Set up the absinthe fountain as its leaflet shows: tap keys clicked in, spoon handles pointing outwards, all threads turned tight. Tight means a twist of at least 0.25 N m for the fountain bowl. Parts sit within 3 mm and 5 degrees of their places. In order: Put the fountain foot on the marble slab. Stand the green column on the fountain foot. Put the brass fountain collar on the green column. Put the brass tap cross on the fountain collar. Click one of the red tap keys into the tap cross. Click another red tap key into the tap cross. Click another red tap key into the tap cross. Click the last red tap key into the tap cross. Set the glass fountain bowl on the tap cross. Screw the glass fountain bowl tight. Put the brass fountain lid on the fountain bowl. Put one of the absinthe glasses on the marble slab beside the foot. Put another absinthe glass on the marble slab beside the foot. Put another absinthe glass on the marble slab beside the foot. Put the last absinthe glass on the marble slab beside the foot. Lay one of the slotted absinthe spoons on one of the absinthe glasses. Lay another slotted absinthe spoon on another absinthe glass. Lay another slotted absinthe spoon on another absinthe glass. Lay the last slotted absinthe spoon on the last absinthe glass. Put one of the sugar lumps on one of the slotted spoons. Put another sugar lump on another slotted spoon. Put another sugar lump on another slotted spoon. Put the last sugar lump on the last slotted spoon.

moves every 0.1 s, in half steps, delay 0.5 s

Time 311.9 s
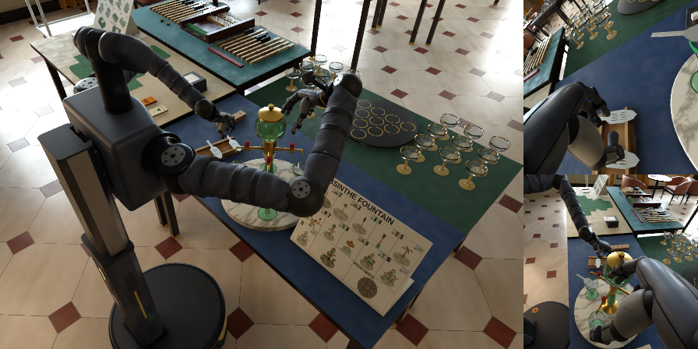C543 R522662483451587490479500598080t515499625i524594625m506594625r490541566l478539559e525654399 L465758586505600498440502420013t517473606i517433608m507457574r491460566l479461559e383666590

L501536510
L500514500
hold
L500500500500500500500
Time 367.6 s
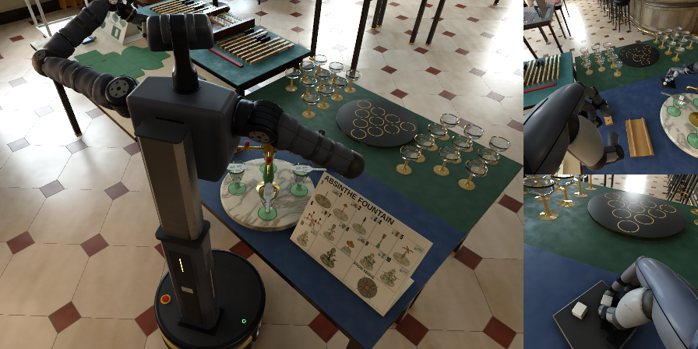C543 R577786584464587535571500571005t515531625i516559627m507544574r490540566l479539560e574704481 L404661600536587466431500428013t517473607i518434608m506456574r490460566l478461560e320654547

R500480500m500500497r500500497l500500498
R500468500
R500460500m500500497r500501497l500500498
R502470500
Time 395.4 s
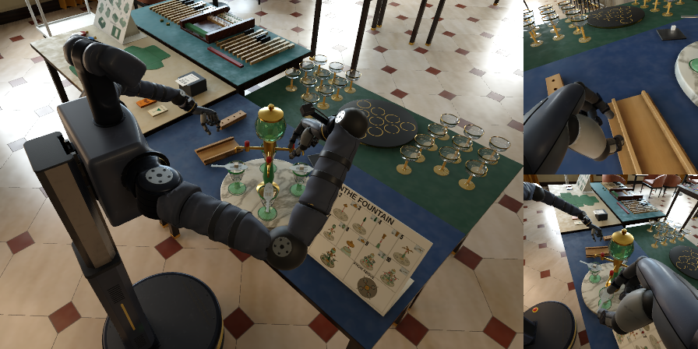C543 R522662450450587497495500600014t515526624i515568625m506543574r491541566l478539559e514665371 L444772611529586458418500443016t515475624i515431625m506456574r490460566l478461560e358690575

B518500479
L506502501 B530499462
R512506503 B541498447
R512506499 L512504499 B551497437
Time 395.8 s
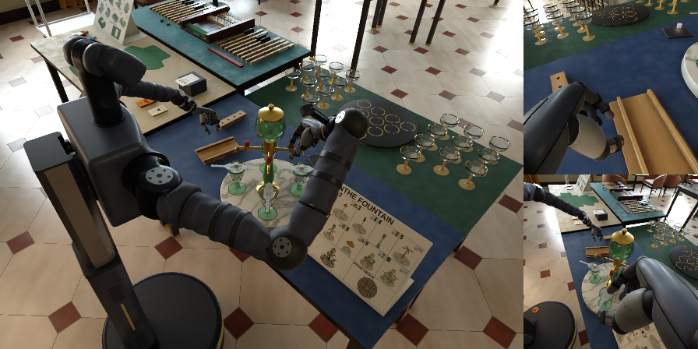C543 R522662449450587498495500600014t515526624i515568625m506543574r491541566l478539559e514665371 L444773612529587459419500442016t515475624i515431625m506456574r490460566l478461560e359691575

B558496431
L504500498 B562495426
B562495425
B560495429
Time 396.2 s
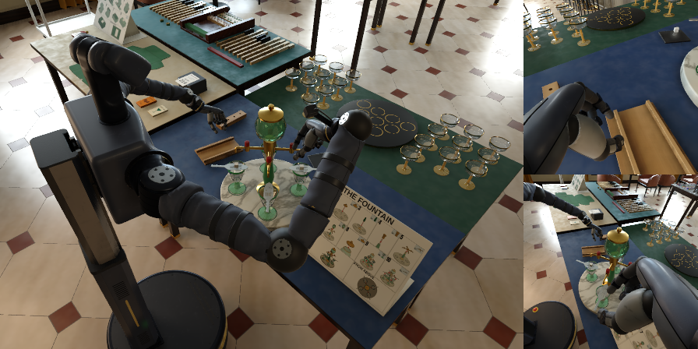C543 R526661446451587500500500600014t515526624i515568625m506543574r491541566l478539559e516665369 L457773614527587458416501446016t515475624i515431625m506456574r490460566l478461560e371691581

R500500496 B556496435
B549497445
L496496500 B539498457
L494496503 B527498470
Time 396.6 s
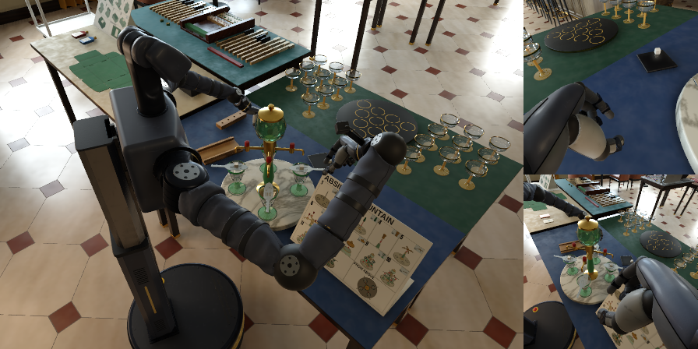C543 R546662432451587510520500598014t515526624i515568625m506543574r491541566l478539559e519665358 L512773609518587453407500464016t515475624i515431625m506456574r490460566l478461560e420691594

R492496503 L492496503 B514499484
L490496503
hold
R494496503
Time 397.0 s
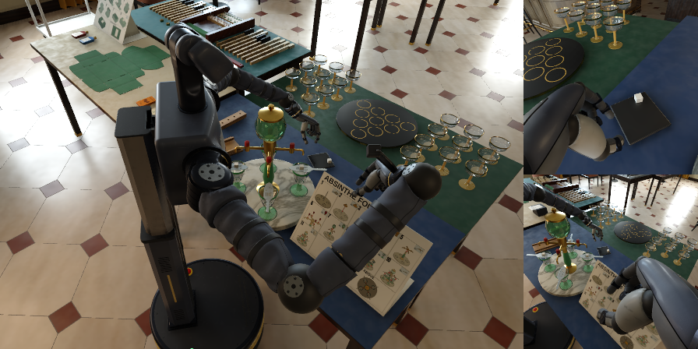C543 R562662414454586520539500592014t515526624i515568625m506543574r491541566l478539559e520665347 L564774594508587451401499483016t515475624i515431625m506456574r490460566l478461560e471691598

hold
hold
hold
hold
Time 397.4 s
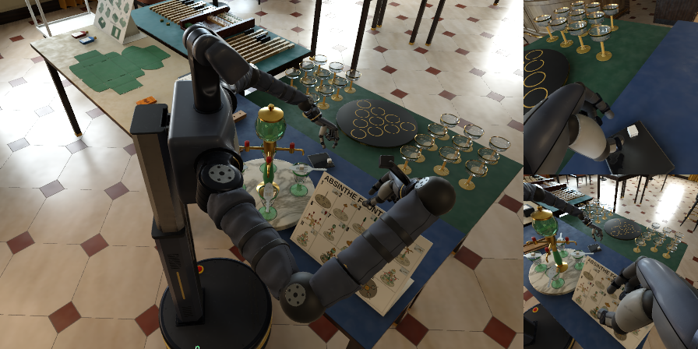C543 R567662408455586522544500590014t515526624i515568625m506543574r491541566l478539559e521665344 L578773588505587451401499489016t515475624i515431625m506456574r490460566l478461560e486691597

hold
hold
L502502498
L505510489
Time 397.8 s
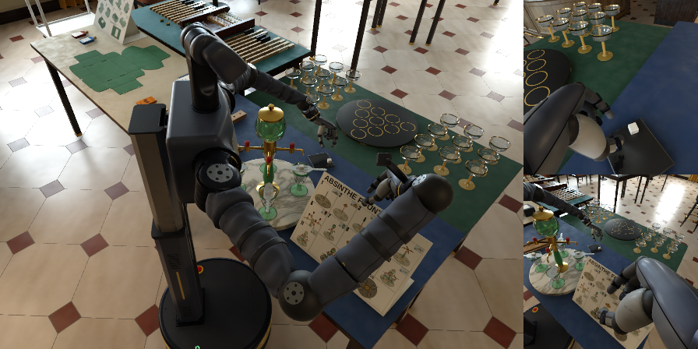C543 R566662408455587522544500590014t515526624i515568625m506543574r491541566l478539559e521665344 L578773589505587451401500489016t515475624i515431625m506456574r490460566l478461560e485691598

L506520481
L508526477500502500500e506528485
L508524477e506526485
L502516486e507514493
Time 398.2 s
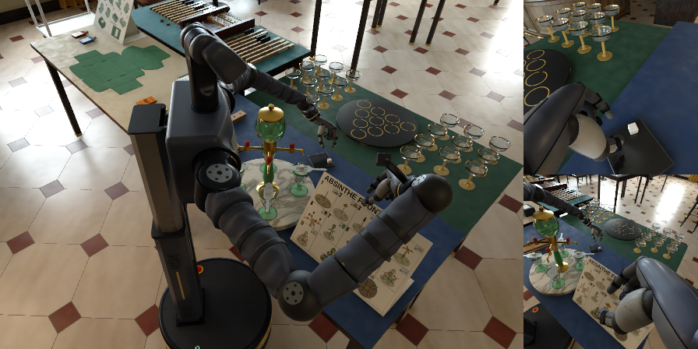C543 R566661408455587522544500590014t515526624i515568625m506543574r491541566l478539559e521665344 L577773589506587451401500489016t515475624i515431625m506456574r490460566l478461560e485691598

L502504496
hold
hold
hold
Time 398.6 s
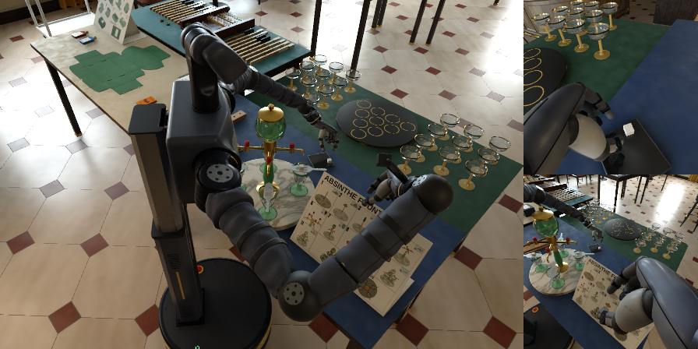C543 R566662408455587522544500590014t515526624i515568625m506543574r491541566l478539559e521665344 L579777585505587451401500490016t515475624i515431625m506456574r490460566l478461560e486694596

hold
L503520490498498500500
L504536481498494500500
L502536480
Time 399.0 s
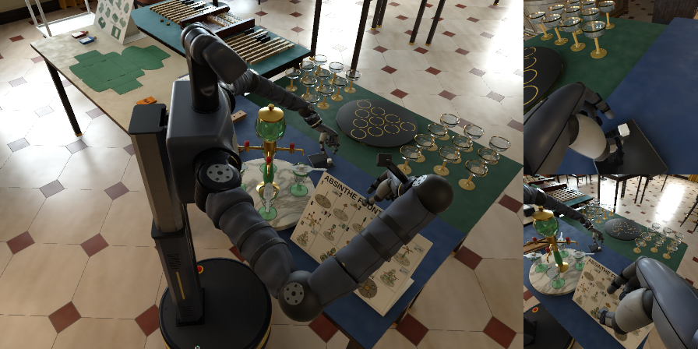C543 R566662408455587522544500590014t515526624i515568625m506543574r491541566l478539559e521665344 L579779583505587450401500490016t515475624i515431625m506456574r490460566l478461560e487695595

L503524488t500496500i500503500
L501514492t500495500i500504500
L500506496
Lt500496500i500504500
Lt500497500i500504500
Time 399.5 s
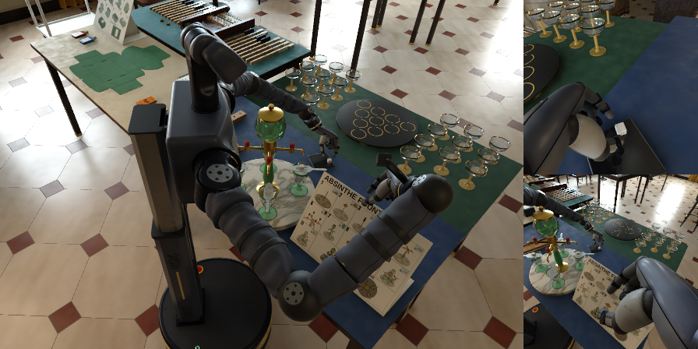C543 R566662408455587522544500590014t515526624i515568625m506543574r491541566l478539559e521665344 L580783581506586450401499488016t515475624i515431625m506456574r490460566l478461560e488698593

Lt500497500i500504500
Lt500496500i500504500
Li500504500
Lt501500500i500501500
